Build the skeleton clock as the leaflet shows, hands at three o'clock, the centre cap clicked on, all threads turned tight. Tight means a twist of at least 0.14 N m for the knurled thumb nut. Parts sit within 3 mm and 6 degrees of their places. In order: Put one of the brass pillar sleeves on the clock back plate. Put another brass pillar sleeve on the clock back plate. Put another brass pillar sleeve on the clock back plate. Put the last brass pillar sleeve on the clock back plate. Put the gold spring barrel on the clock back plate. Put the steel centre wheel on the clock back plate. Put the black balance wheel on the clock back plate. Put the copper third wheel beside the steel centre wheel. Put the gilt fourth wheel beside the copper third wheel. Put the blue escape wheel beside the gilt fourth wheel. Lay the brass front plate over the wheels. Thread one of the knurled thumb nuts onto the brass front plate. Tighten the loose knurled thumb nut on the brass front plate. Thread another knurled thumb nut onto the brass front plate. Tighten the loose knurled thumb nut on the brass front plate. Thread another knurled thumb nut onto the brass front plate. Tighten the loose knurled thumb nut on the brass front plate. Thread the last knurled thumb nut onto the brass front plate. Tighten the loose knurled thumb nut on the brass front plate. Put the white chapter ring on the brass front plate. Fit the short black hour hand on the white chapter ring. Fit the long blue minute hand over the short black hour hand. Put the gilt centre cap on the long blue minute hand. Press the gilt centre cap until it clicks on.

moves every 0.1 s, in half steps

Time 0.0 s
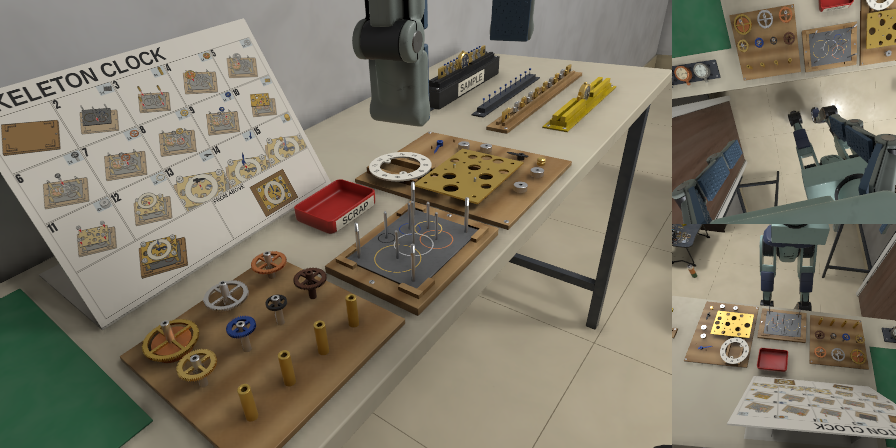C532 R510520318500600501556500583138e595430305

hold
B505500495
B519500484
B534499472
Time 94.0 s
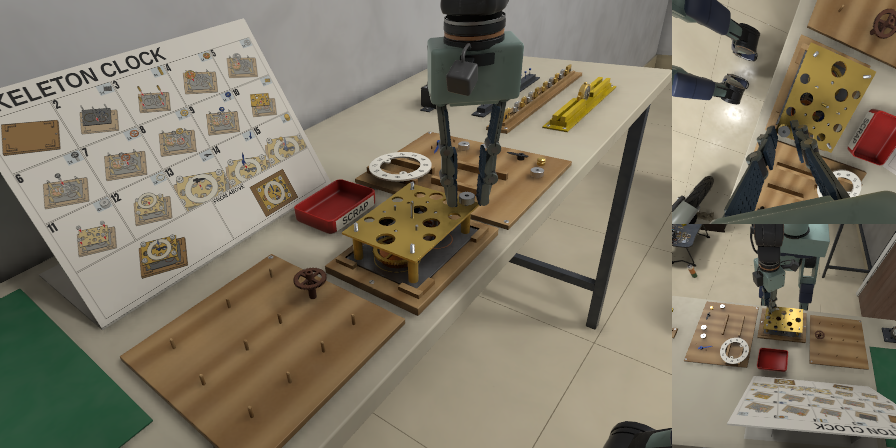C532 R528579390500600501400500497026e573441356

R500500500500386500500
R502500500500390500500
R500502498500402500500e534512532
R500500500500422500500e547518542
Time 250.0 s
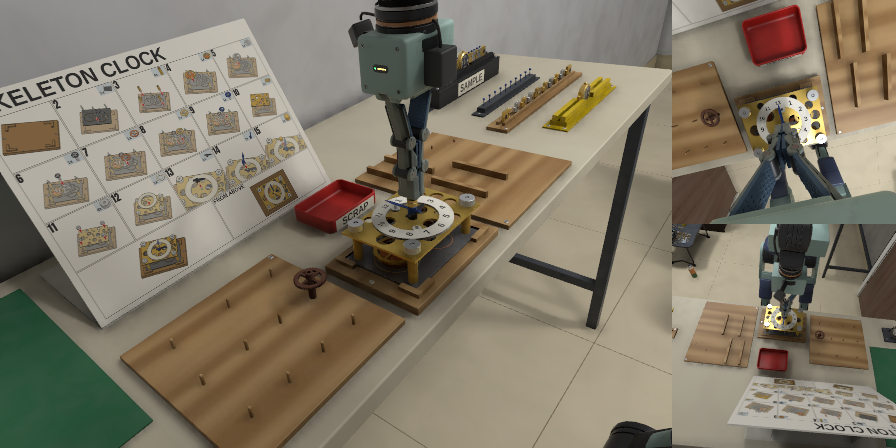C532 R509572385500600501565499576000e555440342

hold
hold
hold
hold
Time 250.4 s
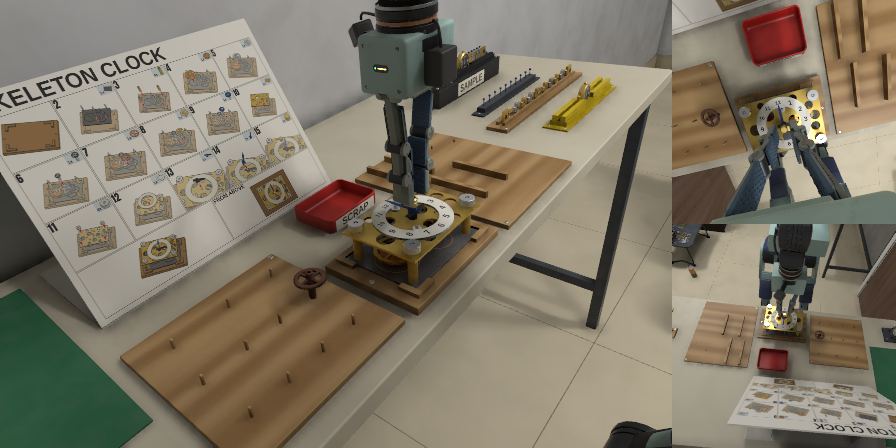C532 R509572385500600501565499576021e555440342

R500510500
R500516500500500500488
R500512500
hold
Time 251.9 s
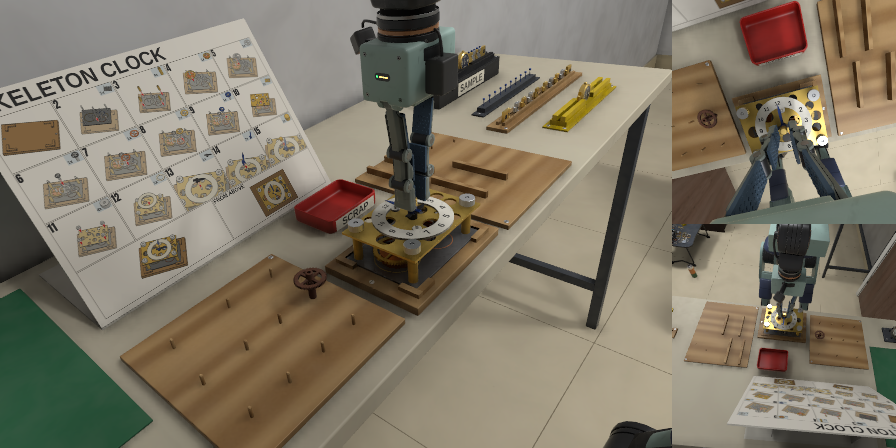C532 R510574385500600501565500576021e554441343

hold
R498488500
R498466500
R500442498500498500540
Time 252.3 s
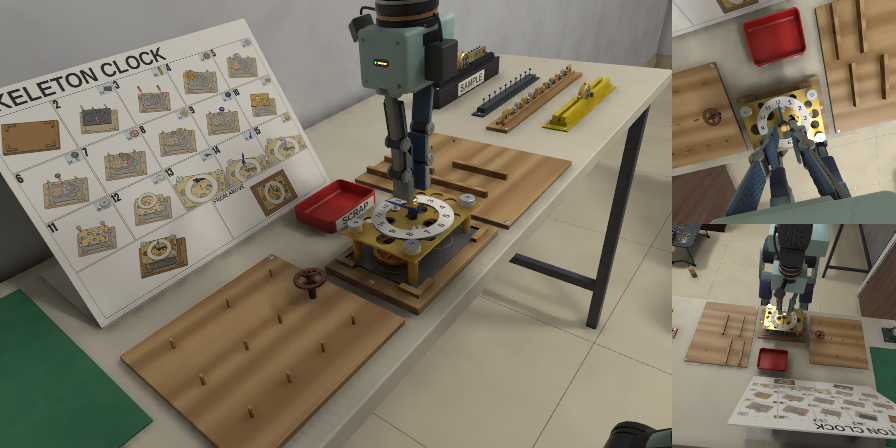C532 R509571385500600501565499576021e556440341

R505424493500498500540
R509422491500500498540
R509434493500500498540
R504458497498500500540
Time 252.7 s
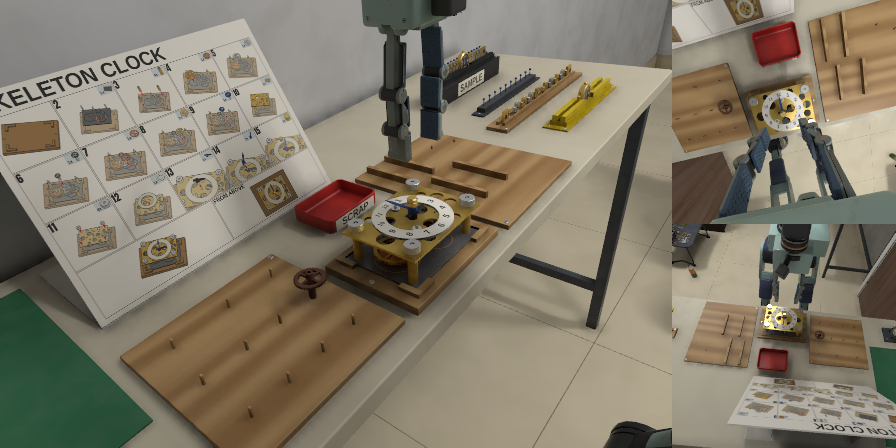C532 R511555383500600502565499576053e564435334

R502482498
hold
hold
hold
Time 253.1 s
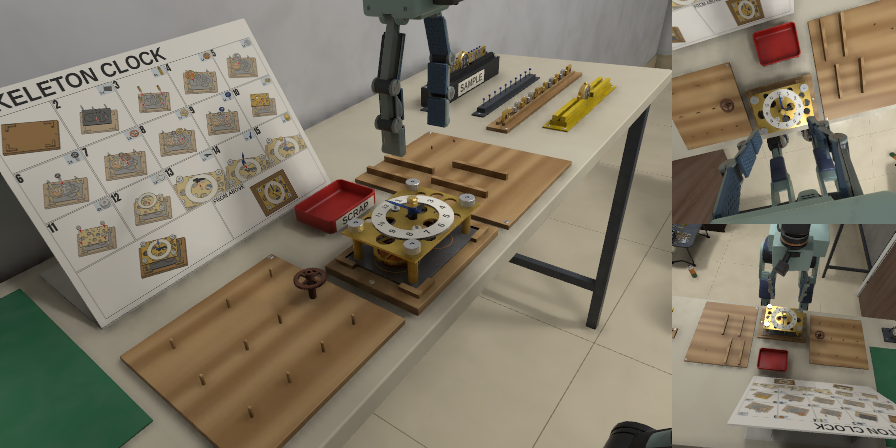C532 R511553383500600501565499576080e566434333

hold
hold
hold
hold
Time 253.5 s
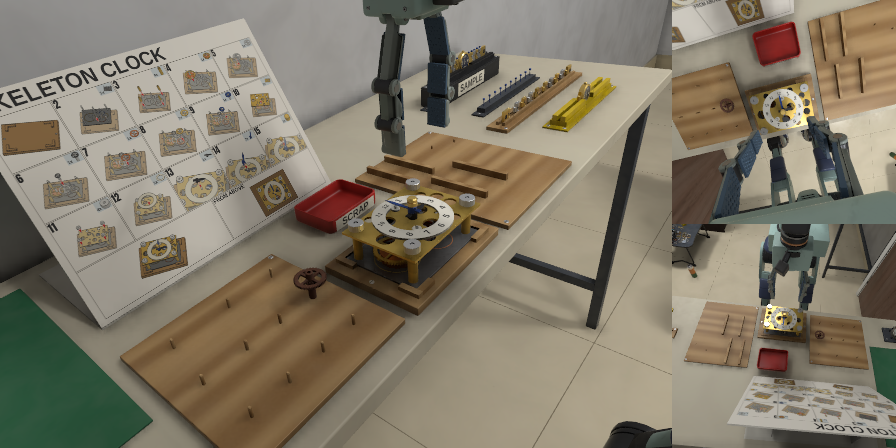C532 R511553383500600501565499576080e566434333

hold
hold
hold
hold
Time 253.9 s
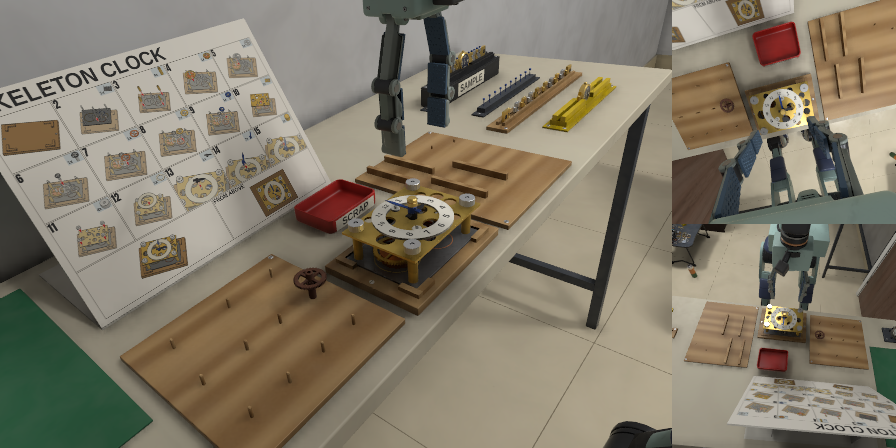C532 R511553383500600501565499576080e566434333

done
